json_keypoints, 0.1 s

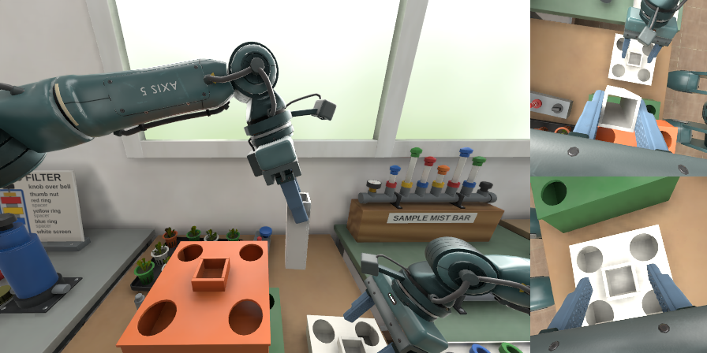R 334 -170 114, 3 50 -87, 100 -6 1, 68. L 394 -56 348, -3 -36 -93, -100 10 -1, 35. Base. Head 0 20. Camera 122 0 502, 94 0 -34, 0 -100 0
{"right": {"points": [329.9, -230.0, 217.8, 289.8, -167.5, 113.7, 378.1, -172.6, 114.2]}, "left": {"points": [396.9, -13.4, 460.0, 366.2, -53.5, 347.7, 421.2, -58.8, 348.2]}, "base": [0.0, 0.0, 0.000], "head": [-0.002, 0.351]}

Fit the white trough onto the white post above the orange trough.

{"left": {"points": [379.8, 22.7, 496.0, 366.8, -19.4, 383.9, 386.7, -20.8, 383.9]}, "base": [0.1, 0.1, 0.000], "head": [-0.001, 0.352]}
